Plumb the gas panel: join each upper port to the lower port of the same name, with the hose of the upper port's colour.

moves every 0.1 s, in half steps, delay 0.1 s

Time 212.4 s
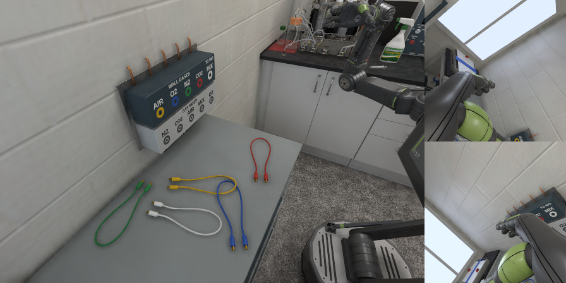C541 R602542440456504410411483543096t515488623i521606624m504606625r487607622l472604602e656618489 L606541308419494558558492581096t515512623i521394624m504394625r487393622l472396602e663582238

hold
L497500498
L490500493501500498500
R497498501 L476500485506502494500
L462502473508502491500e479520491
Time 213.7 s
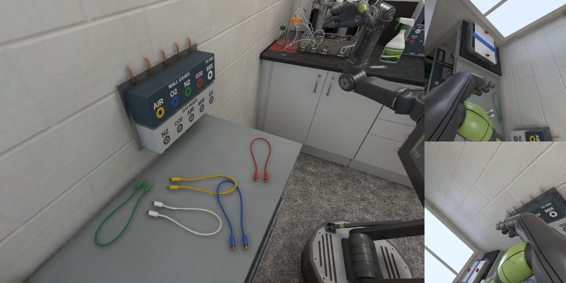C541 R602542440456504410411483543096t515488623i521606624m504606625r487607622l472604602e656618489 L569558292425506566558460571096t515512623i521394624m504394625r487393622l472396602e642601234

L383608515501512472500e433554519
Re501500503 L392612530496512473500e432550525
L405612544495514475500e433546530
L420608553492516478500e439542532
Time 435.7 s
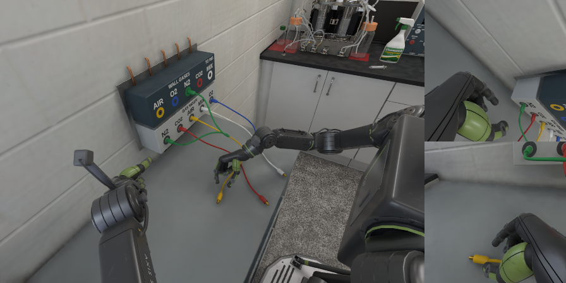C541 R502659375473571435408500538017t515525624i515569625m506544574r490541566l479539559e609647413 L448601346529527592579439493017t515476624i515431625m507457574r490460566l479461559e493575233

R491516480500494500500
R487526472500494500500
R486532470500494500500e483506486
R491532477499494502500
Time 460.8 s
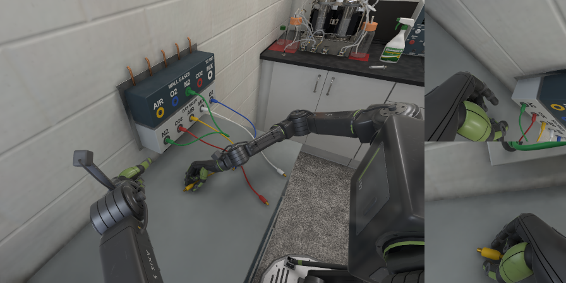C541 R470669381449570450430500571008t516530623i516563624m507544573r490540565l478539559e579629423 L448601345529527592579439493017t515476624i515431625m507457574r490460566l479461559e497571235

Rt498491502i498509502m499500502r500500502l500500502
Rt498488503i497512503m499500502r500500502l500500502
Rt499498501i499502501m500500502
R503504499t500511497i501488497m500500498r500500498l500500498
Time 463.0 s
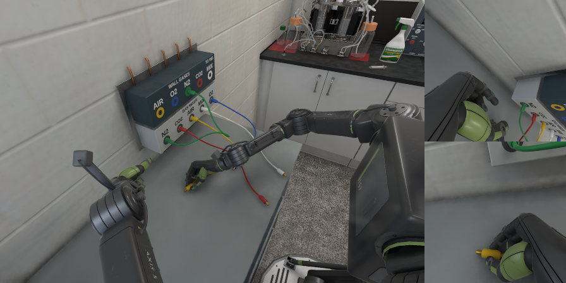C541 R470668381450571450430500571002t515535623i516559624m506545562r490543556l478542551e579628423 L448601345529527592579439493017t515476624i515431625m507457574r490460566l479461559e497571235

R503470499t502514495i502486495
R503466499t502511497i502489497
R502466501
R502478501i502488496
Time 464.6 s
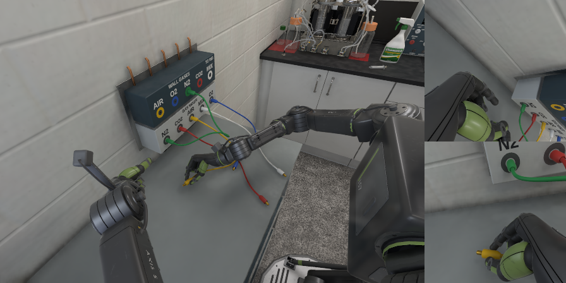C541 R470657379446568451434501575003t514534624i516559625m506545562r490543555l478542551e578626424 L448601346529527592579439493017t515476624i515431625m507457574r490460566l479461559e497571235

R512432474483530508500e480508483
R512434482481532507500t502515495i502485494e478508479
R508434491480532509500t503518494i503482493e478506479
R506438502481532511500t503516495i503484494e480504483
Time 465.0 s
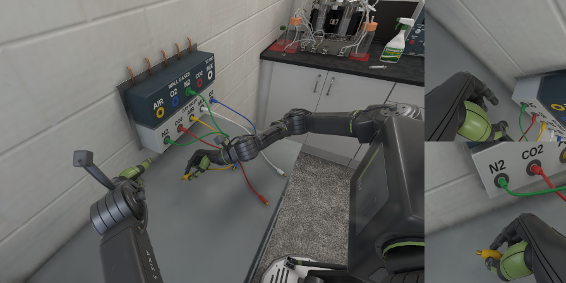C541 R472642374431558458454510588003t514534624i516559625m506545562r490543555l478542551e573627420 L448601345529527592579439493017t515476624i515431625m507457574r490460566l479461559e497571235

R507440507481530511500t503518494i503483493
R508440510481530511500t502514496i502487496
R507440512481530511500
R504442517480530509500i502487495
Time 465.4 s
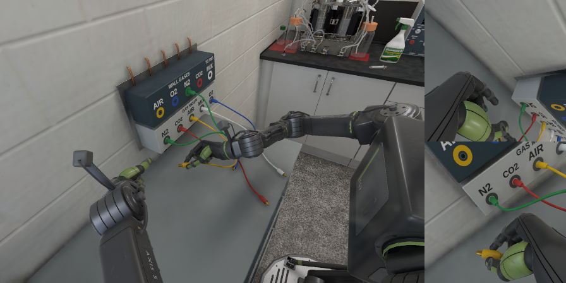C541 R472629376418547468474520595003t514534624i516559625m506545562r490543555l478542551e569628416 L448601345529527592579439493017t515476624i515431625m507457574r490460566l479461559e497571235

R499442523480530506500i502486495e470486480
R495444530481532504500e468478484
R492444535482532502500e464472482
R489448538481530500500
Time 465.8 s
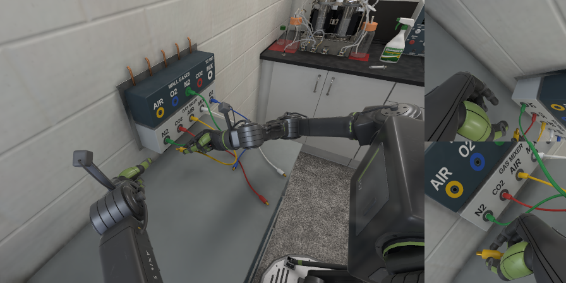C541 R471618381410540480493532595003t513534624i516559625m506545562r490543555l478542551e564625413 L448601345529527592579439493017t515476624i515431625m507457574r490460566l479461559e497571235

R487448542482530495500
R486456541483526489500
R483460537482524484500
R482468536482524479500
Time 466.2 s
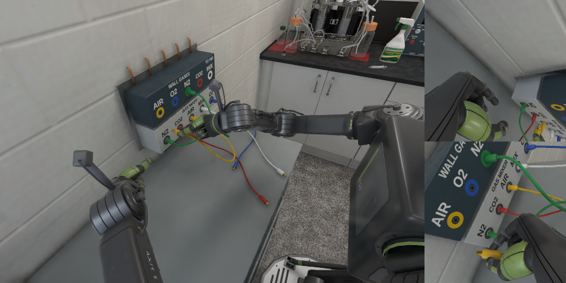C541 R468608390409541494514544589003t513534624i516559625m506545562r490543555l478542551e557618409 L448601345529527592579439493017t515476624i515431625m507457574r490460566l479461559e497571235

R483472534485522476500
R481476533486520474500
R479480529485520476500
R480486523484520480500
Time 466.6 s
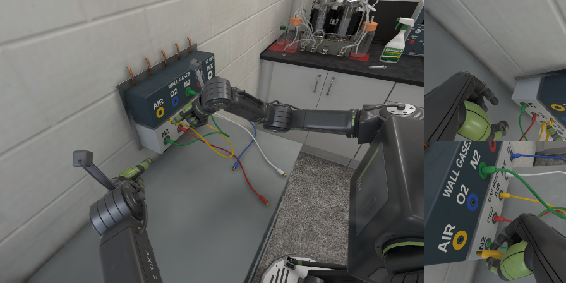C541 R463603398417556503536550579003t513534624i516559625m506545562r490543555l478542551e548607402 L448601345529527592579439493017t515476624i515431625m507457574r490460566l479461559e497571235

R481490519485518483500t504514495
R487492513490514489500
R495494508493508496500
R500496504497504498500
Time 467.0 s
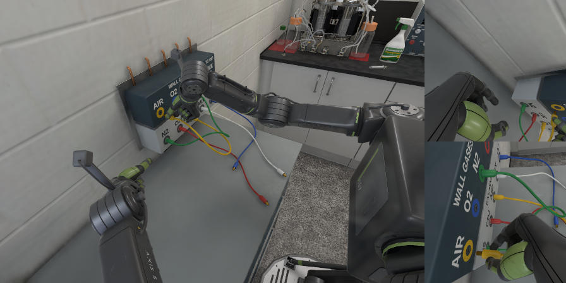C541 R459601402426567506552551568003t513535624i516559625m506545562r490543555l478542551e543596395 L448601345529527592579439493017t515476624i515431625m507457574r490460566l479461559e497571235

R502498504
hold
hold
hold
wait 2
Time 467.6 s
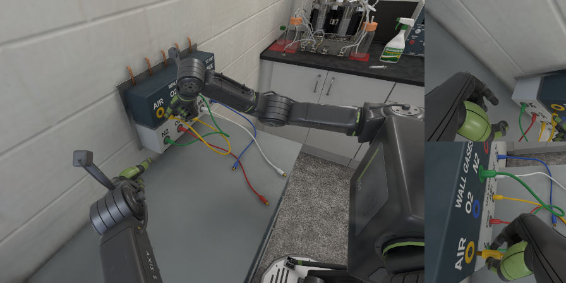C541 R458601402427568507554552566003t513535624i516559625m506545562r490543555l478542551e543594394 L448601345529527592579439493017t515476624i515431625m507457574r490460566l479461559e497571235

hold
R501494503499502502500t503514496e499486502
R497492505501504503500t503513496i502487496e499480502
R493492507e497476498
R490496508500502500500e497478493
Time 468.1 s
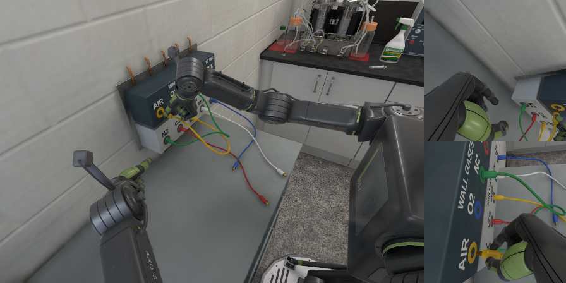C541 R457600403426567508555552565003t513535624i516559626m506545562r490543555l478542551e543591395 L448601345529527592579439493017t515476624i515431625m507457574r490460566l479461559e497571235

R493496507e497482493
R497498505e498488496
R501496503e499494497
Rt503514496i502486495e500496496
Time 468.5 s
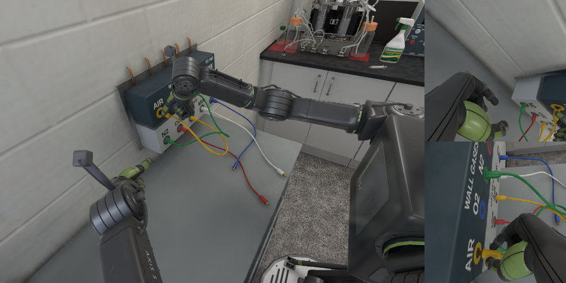C541 R456600404427567509555552565003t513535624i516560626m506545562r490543555l478542551e543589394 L448601345529527592579439493017t515476624i515431625m507457574r490460566l479461559e497571235

Rt503516495i502483494
Rt504519493i503481492
Rt505521492i504478491
Rt504518493i503481492
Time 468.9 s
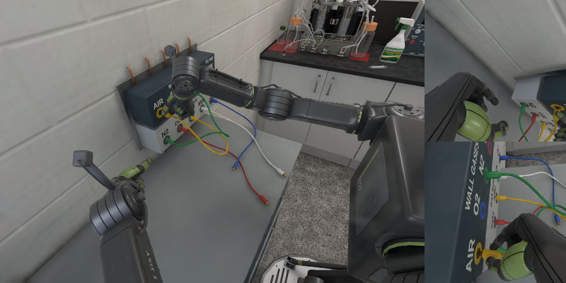C541 R456600404427567509556552565001t513536624i520559626m506545562r490543555l478542551e543589394 L448601345529527592579439493017t515476624i515431625m507457574r490460566l479461559e497571235

Rt504520492i499478490
Rt503513495
Rt505514494i500486493m500500501
R504498500t503495504i495505503m500499512r500497511l501497509
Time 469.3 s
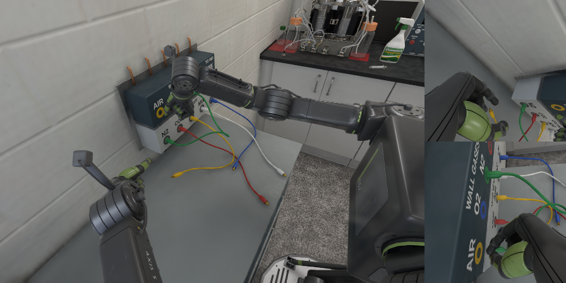C541 R455600404427567509555552565000t512545621i522549622m506545562r490543555l478542551e542589394 L448601345529527592579439493017t515476624i515431625m507457574r490460566l479461559e497571235

Rt503495504
Rt503498503i496502502
Rt502502501i499497500
Rt502510496i502489496m500500499r500500499l500500499
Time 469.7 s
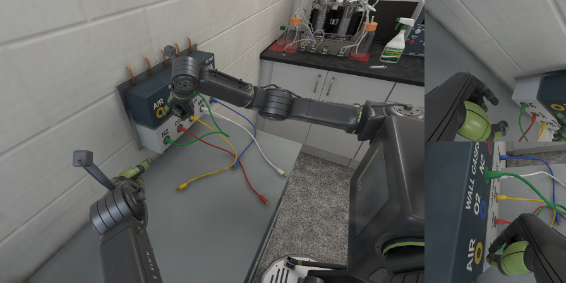C541 R455600404426567509555552565000t514541625i516554626m506544574r490540566l479539559e542589394 L448601345529527592579439493017t515476624i515431625m507457574r490460566l479461559e497571235

Rt503521491i504479491m500500497r500500497l500500497
Rt503519492i504482492l501500497
Rt502510497i502491497m500500497r500500497l501501497
R511498498t502503499i501497499m500500497r500500497
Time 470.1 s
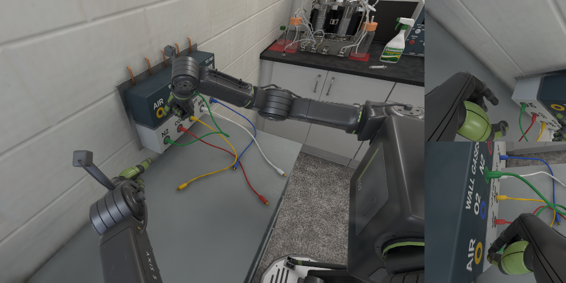C541 R455600404427567509555552565000t514543624i516552625m506544571r490540563l479540556e542589394 L448601345529527592579439493017t515476624i515431625m507457574r490460566l479461559e497571235

R512498496i501497499m500500497r500500497l500500498
Rt501503498i500497499m500500497l500500498
Rr500501498
R504498500r500501499l500501500
R506498499502498501500t501500500i501501500m500500501r499501501l500500501
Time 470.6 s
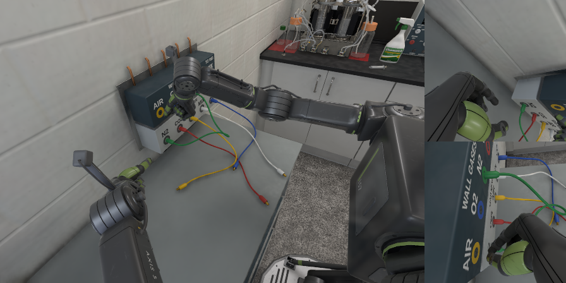C541 R456600404427567509555552565000t514542624i517553626m506544567r490540560l479540554e543590395 L448601345529527592579439493017t515476624i515431625m507457574r490460566l479461559e497571235

R508500495504496505500t500491501i499509501m500500504r500500502l500500503
R514502490508492510500t501483500i499516500m500500506r500498504l500500503
R520504484513488513500t500484500i498515500m500500506l500500503
R525506480515484517500r500499503
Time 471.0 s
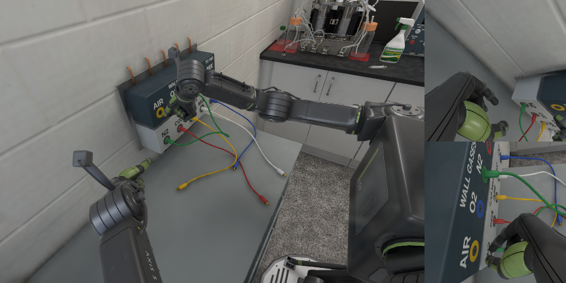C541 R457600402424564508551552568004t515534624i516561626m506544571r490540562l479540556e544593397 L448601345529527592579439493017t515476624i515431625m507457574r490460566l479461559e497571235

R528508475517482518500
R527516470518478516500t500499500l500499501
R524524463517476514500r500501501
R519534455515472510500
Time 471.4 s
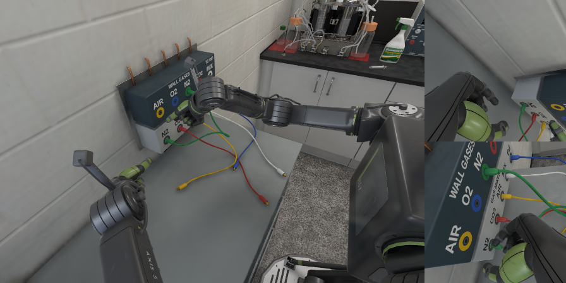C541 R462602397416554505535548581018t515524624i515570626m506544574r490539565l478540558e549604404 L448601345529527592579439493017t515476624i515431625m507457574r490460566l479461559e497571235

R518540450513470506500l501500501e524538518
R516546446512468503500t500501500e524534518
R515548448513468501500
R513552451513466499500
